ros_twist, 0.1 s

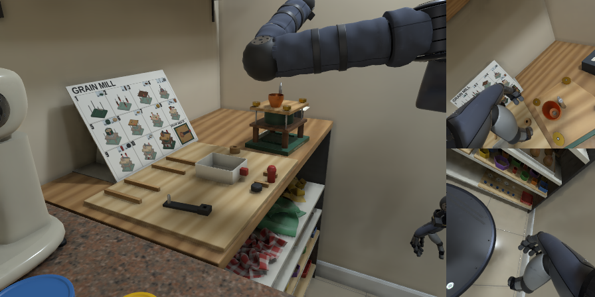R 96 -290 488, -37 0 -93, 93 0 -37, 60, tips 15 9 125, 21 84 126, 4 85 125, -12 85 122, -28 87 109. L 547 154 1175, 1 -3 -100, -98 -20 0, 57, tips 15 -12 125, 23 -84 125, 7 -83 125, -10 -40 65, -21 -39 59. Camera -155 956 1308, 71 -61 -35, -65 -76 -1

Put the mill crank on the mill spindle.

right_twist: {linear: {x: 0.000, y: 0.000, z: 0.000}, angular: {x: 0.00, y: 0.00, z: 0.00}}
right_gripper: {position: 0.060}
right_thumb: {thumb_x: 0.000, thumb_y: 0.000, thumb_z: 0.000}
right_index: {index_x: 0.000, index_y: 0.000, index_z: 0.000}
right_middle: {middle_x: 0.000, middle_y: 0.000, middle_z: 0.000}
right_ring: {ring_x: 0.000, ring_y: 0.000, ring_z: 0.000}
right_little: {little_x: 0.000, little_y: 0.000, little_z: 0.000}
left_twist: {linear: {x: -0.044, y: 0.188, z: -0.009}, angular: {x: -0.01, y: -0.01, z: 0.62}}
left_gripper: {position: 0.049}
left_thumb: {thumb_x: 0.000, thumb_y: -0.017, thumb_z: 0.000}
left_index: {index_x: 0.000, index_y: 0.000, index_z: 0.000}
left_middle: {middle_x: 0.000, middle_y: 0.000, middle_z: 0.000}
left_ring: {ring_x: 0.000, ring_y: 0.000, ring_z: 0.000}
left_little: {little_x: 0.000, little_y: 0.000, little_z: 0.000}
